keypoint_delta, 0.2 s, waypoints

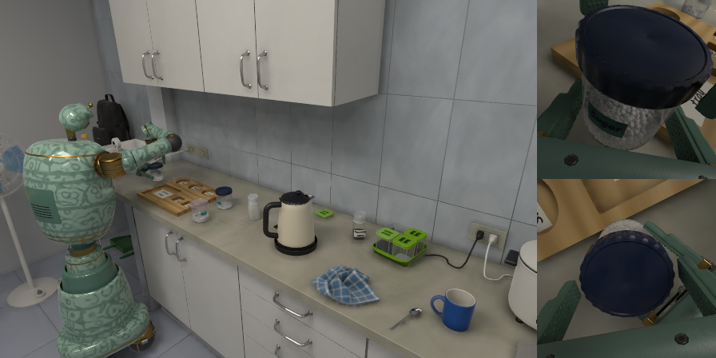R -692 679 1993, 0 100 0, -82 0 -58, 97. L -699 745 1992, 90 38 -21, -22 0 -98, 77. Base. Camera 818, -1 37 93, 100 3 0

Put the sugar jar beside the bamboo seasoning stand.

R500500500504501501495500499 L499501500503499510498498492 B500500500
